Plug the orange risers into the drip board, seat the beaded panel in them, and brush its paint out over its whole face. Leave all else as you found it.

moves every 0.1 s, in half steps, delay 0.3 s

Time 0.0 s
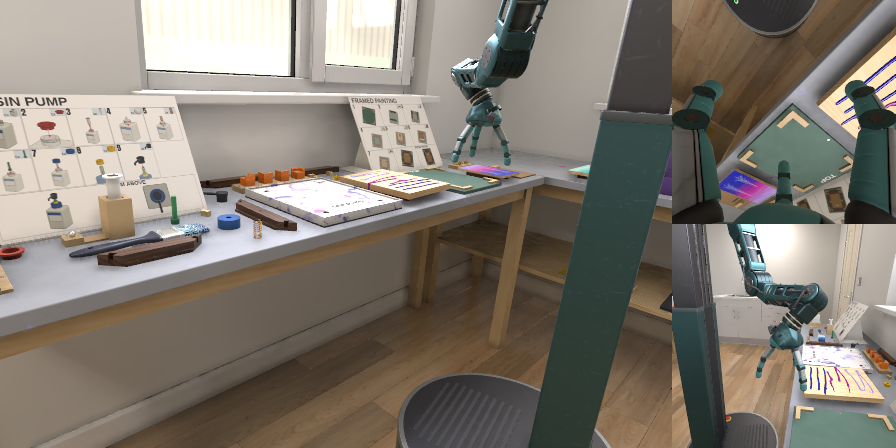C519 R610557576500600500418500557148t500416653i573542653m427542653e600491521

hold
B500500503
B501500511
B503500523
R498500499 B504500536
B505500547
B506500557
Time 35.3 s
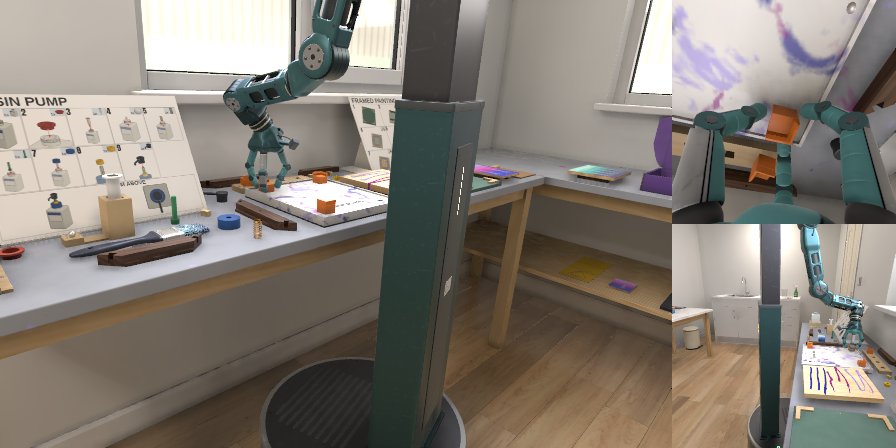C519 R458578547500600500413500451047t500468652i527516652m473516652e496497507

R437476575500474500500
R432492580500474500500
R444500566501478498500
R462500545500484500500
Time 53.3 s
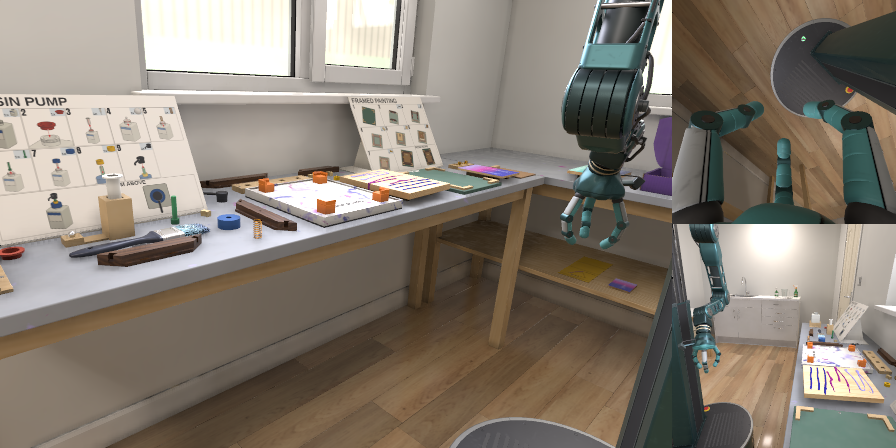C519 R643584476501600500467501406055t500464652i530518653m469518653e597511409

R500542500e500544500
R500544500e500544500
R500542500e500544500
R500542500e500544500
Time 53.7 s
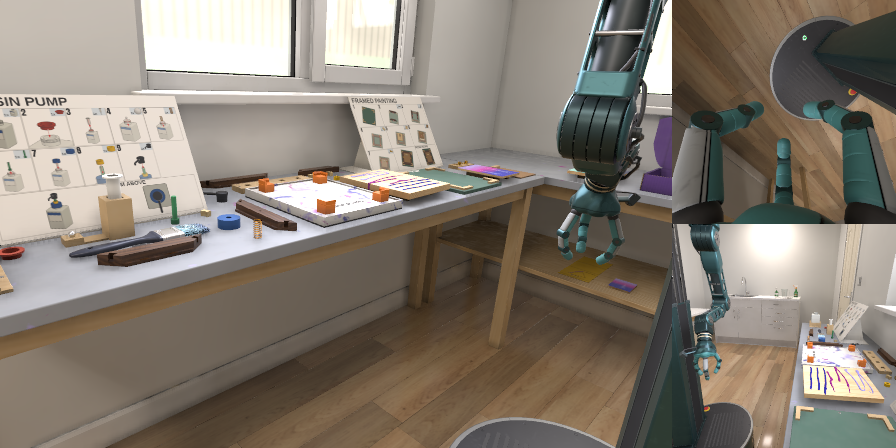C519 R643593476501600500467500406055t500464652i530518653m469518653e597520409

R500542500e500544500
R500546500e500544500
R500546500e500544500
R500544500e500544500
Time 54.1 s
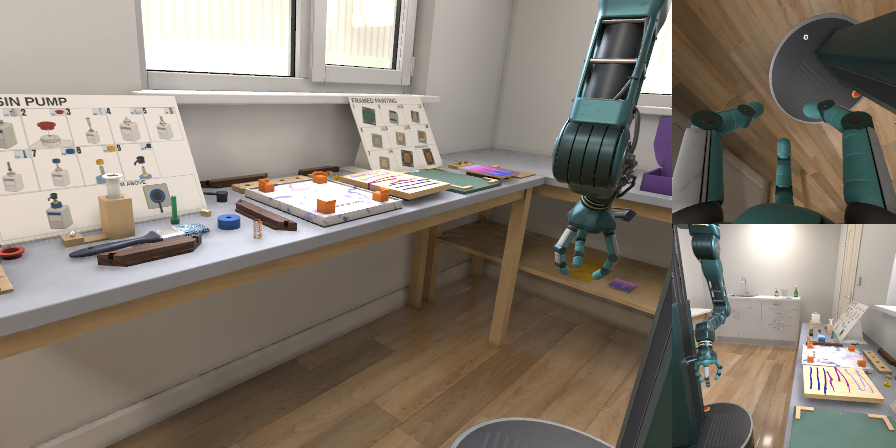C519 R643602476501600500467500406055t500464652i530518653m469518653e597529409

R500542500e500544500
R500542500e500544500
R500540500e498544499
R500534500e498544499
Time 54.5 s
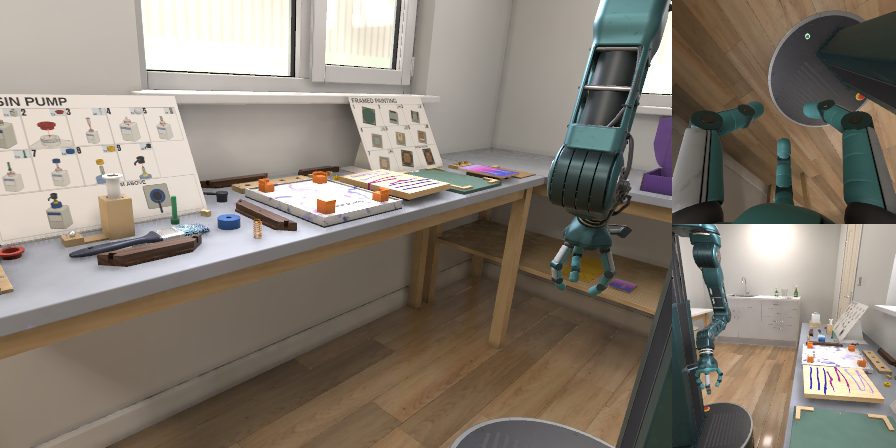C519 R643611476501600500467500406055t500464652i530518653m469518653e597538409

R500524500e498534499
R500512500e498518499
hold
hold
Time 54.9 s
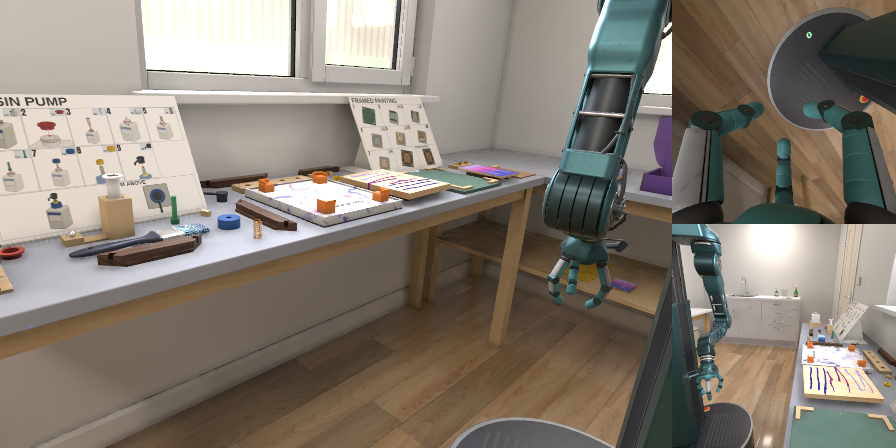C519 R643619476501600500467500406055t500464652i530518653m469518653e597547409

hold
hold
R495494513505486496500t500498500i503502500m498501500
R488486528511472492500t500492500i508504500m493504500
R481476542518456487500t500487500i512507500m488507500
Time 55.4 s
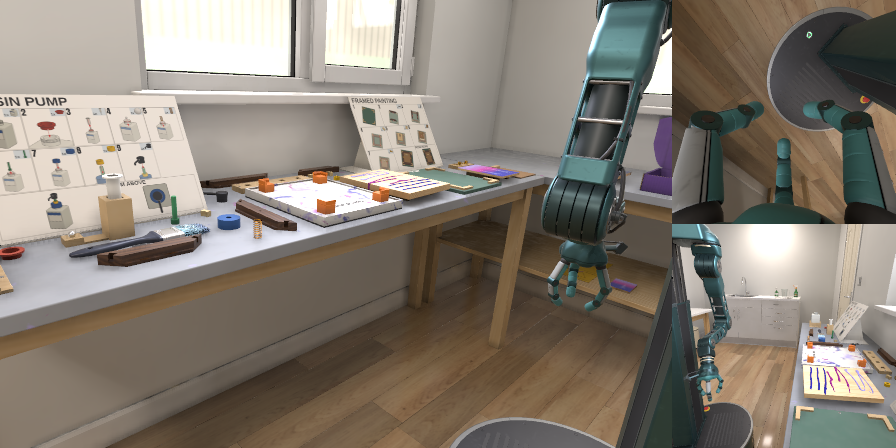C519 R643620476501600500467500406055t500464652i530518653m469518653e596550408

R476468551523448482500t500483500i515509500m485509500
R472464558526444480500t500482500i516509500m484509500
R469464559527442478500t500482500i516509500m484509500
R467464559528442476500t500482500i516509500m484509500
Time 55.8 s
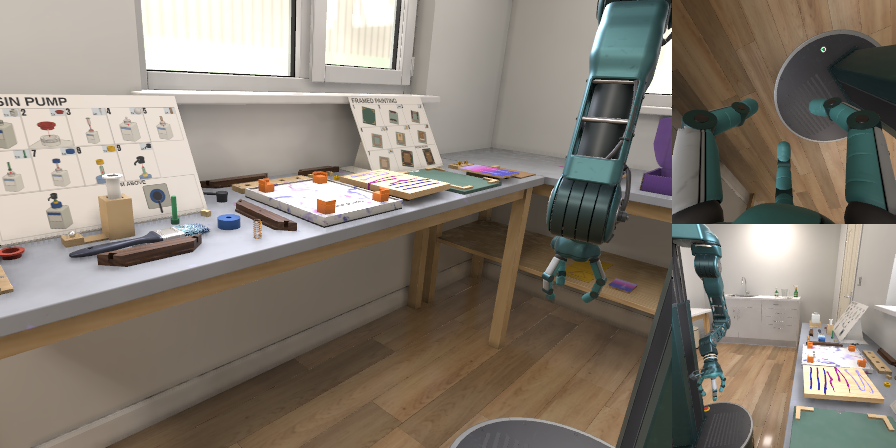C519 R640616483507599510489511401074t500454652i539522653m461523653e597549406

R465464558528444476500t500487500i513507500m488507500
R465466558528446476500m492504499
R463466558529446475500i503502499
R461468557530444473500
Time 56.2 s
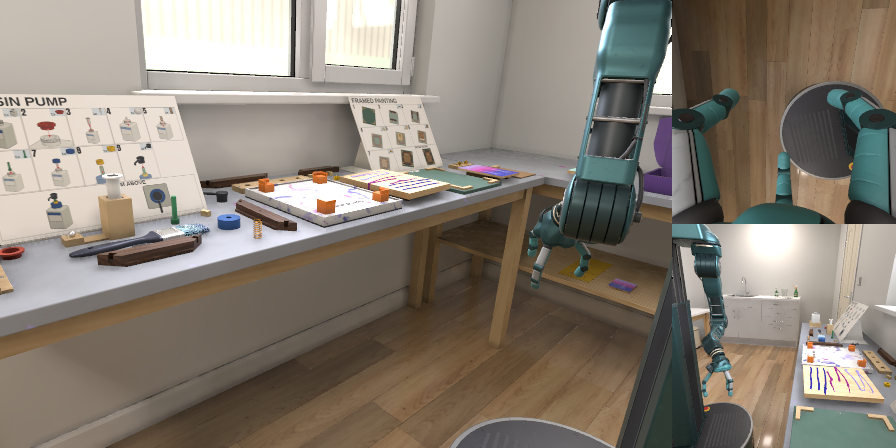C519 R634608495514593533532527409119t500432653i558534653m442534653e600549403

R461468558532446474500
R460468560533446472500
R459468557535448471500
R457468557537448472500
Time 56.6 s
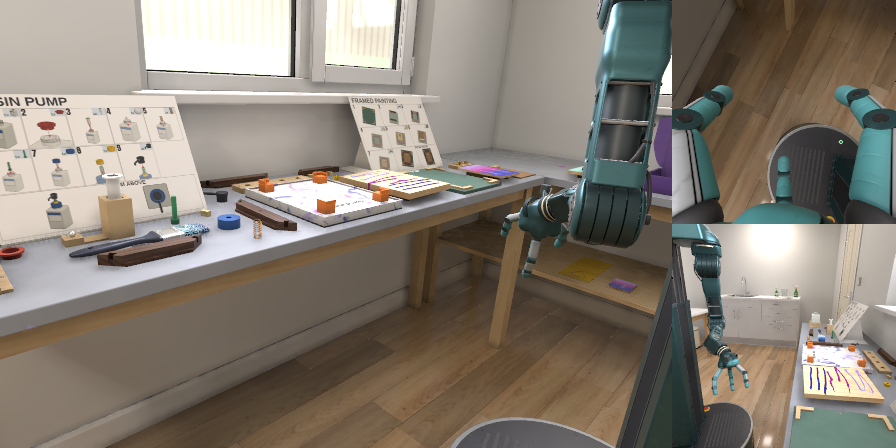C519 R626601508513581556569534436129t500427653i563536652m437537652e604550404

R455470556537450472500
R456472554539450473500
R457472552539450473500
R455472551541450474500
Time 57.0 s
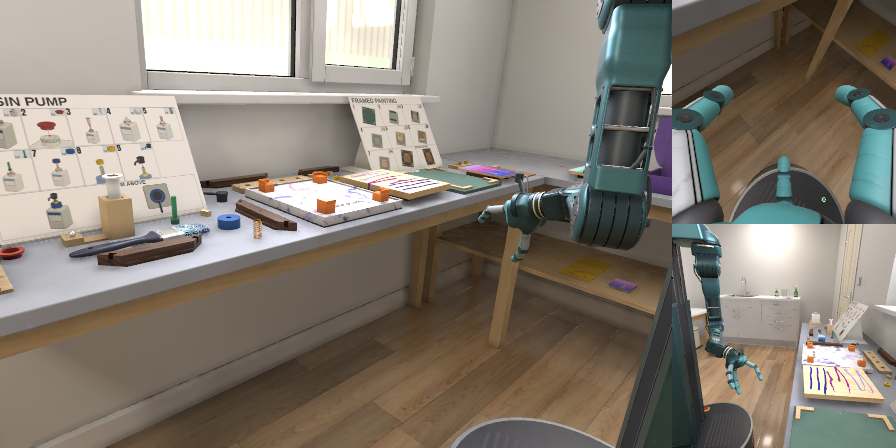C519 R617594520503563578592528474130t500427653i563536652m436537652e608552409

R454472550541450474500
R455472551542452475500
R456472549542452475500
R456472549542452475500
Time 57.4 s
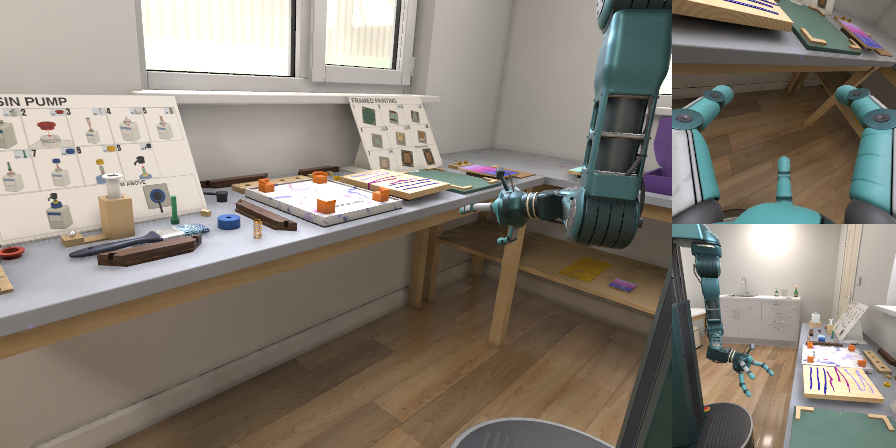C519 R607587531483540590598511514130t500427653i563536652m436537652e613556419

R458472550545452474500
R458472550544454476500
R457472548542456477500
R456474545536458478500
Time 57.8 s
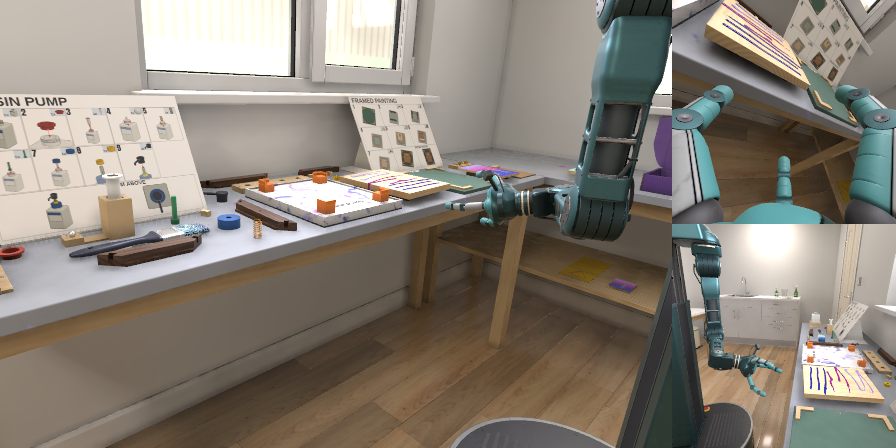C519 R597581542457517589587484546130t500427653i563536652m436537652e618558434

R457482543530464482500
R462494539520478488500
R468506531
R482508518
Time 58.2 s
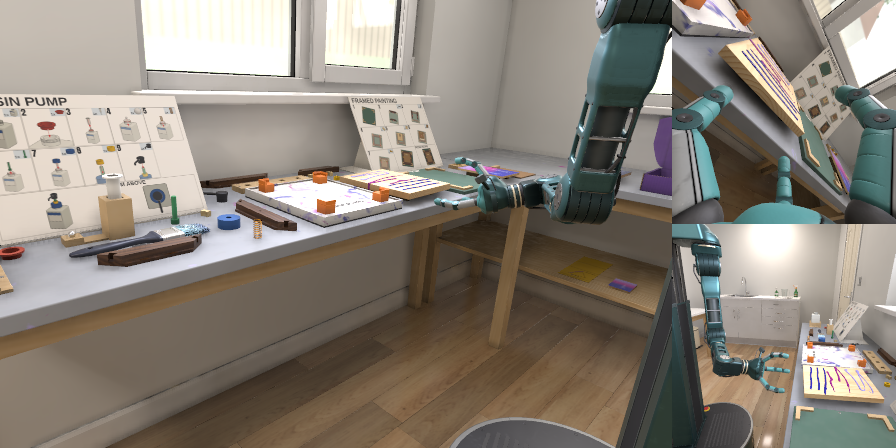C519 R588575551433502574566456561130t500427653i563536652m436537652e623556453

R493504505500500500500
hold
hold
hold
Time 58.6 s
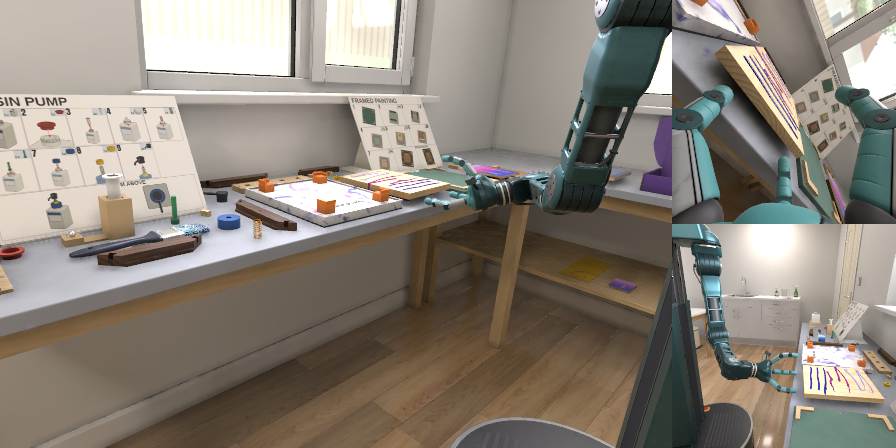C519 R582575556428500569560450562130t500427653i563536652m436537652e623554463

hold
Ri484491502
Ri480489502
Ri480489501
Ri482490500
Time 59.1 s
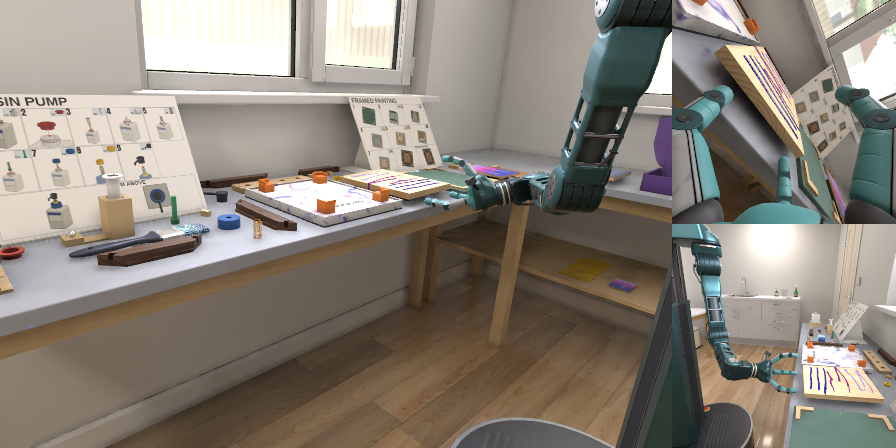C519 R582575556428500569560450562129t500427653i563536652m436537652e624554463

Ri484491500
Ri485492499
Ri486492499
Ri488493498
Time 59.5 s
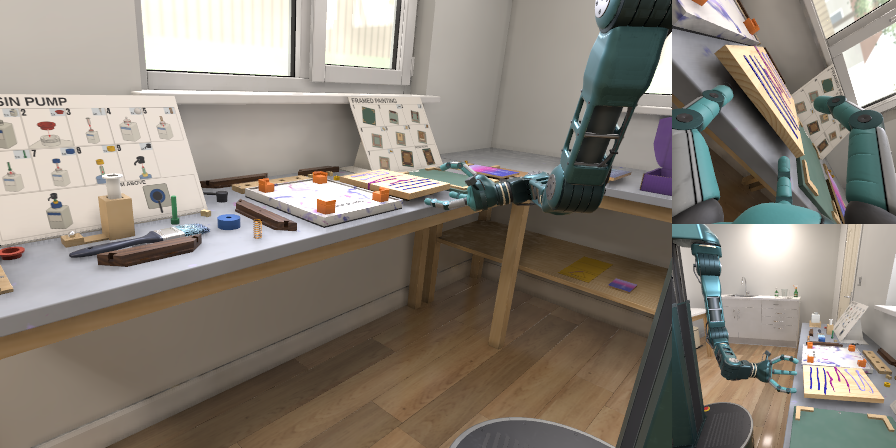C519 R582575556428500569560450562111t500427653i539523654m436537652e624554463

Ri492495499
hold
hold
hold
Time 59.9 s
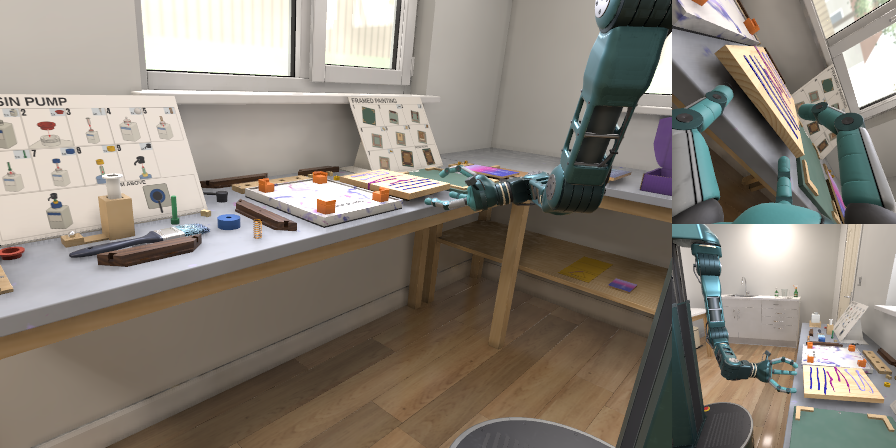C519 R582575556428500569560450562099t500427653i523513653m436537652e624554463

R485504515497500496500
R471508530494500495500
R462508539
R465504536
R468500531
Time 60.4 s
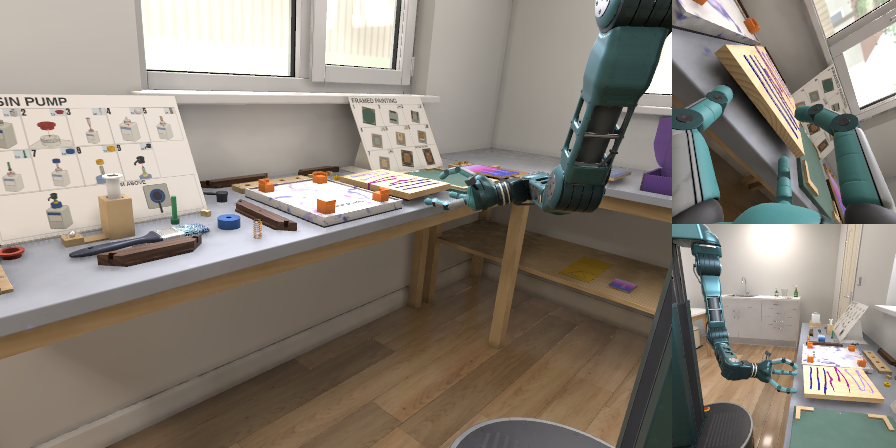C519 R581576557428501569560450562097t500427653i521512652m436537652e623553464

R472498524
R483496516
hold
hold
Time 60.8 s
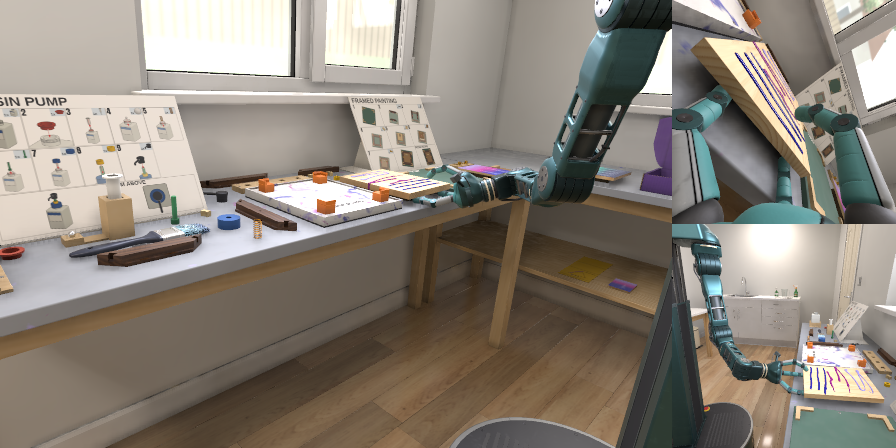C519 R574577564428504569559450563097t500427653i520512652m437536652e621551471

hold
Ri492495500
Ri483490492
Ri483490491
Ri483490489
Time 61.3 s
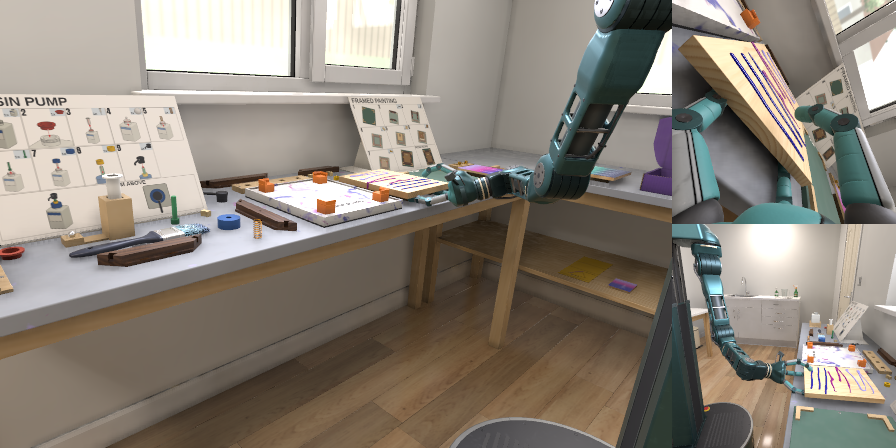C519 R572576566428504569559450564097t500426652i520512652m437537652e621550473

Ri486492490
hold
hold
Ri494497496
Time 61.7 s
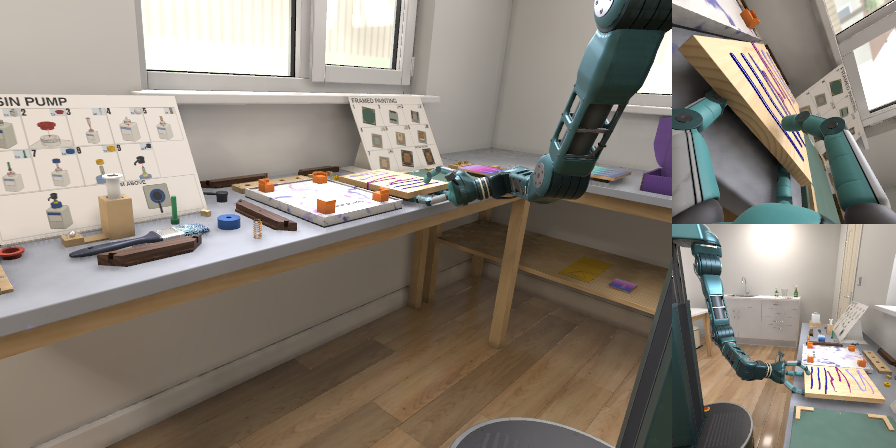C519 R572576566428504569559450564084t500426652i503502644m437537652e621550473

Ri492495493
Ri489494491
Ri488493489
Ri488493488m501499501
Ri487493486
R505498494
R510498489
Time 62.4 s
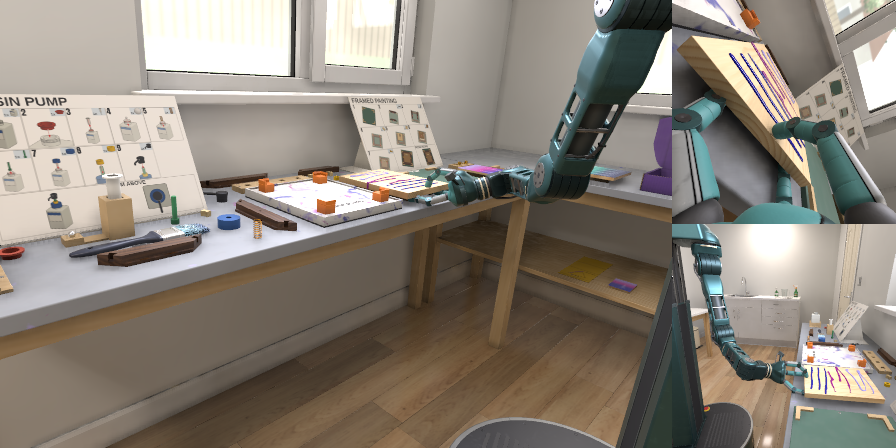C519 R572576566428504569559450564088t500425652i494496639m436537652e621550474

R515498485
R517500484
R515504485
R509506491
R505506496
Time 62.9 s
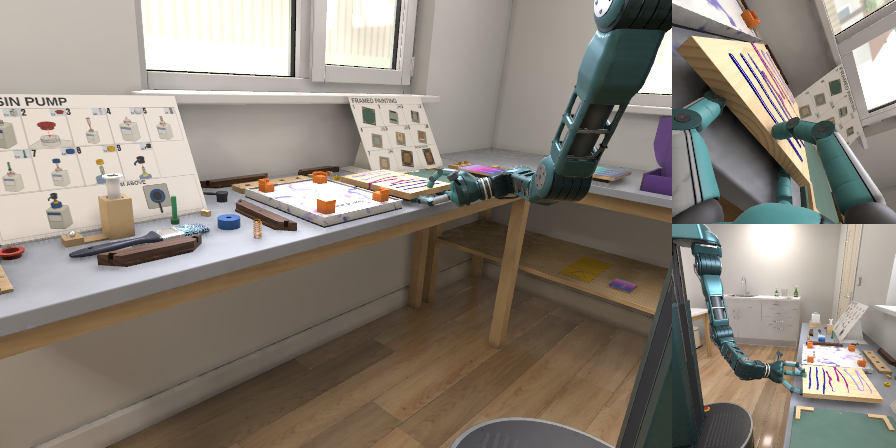C519 R573576565428504569559450564088t500425652i494496639m435537652e621551472

hold
hold
Ri516509511
Ri514508509
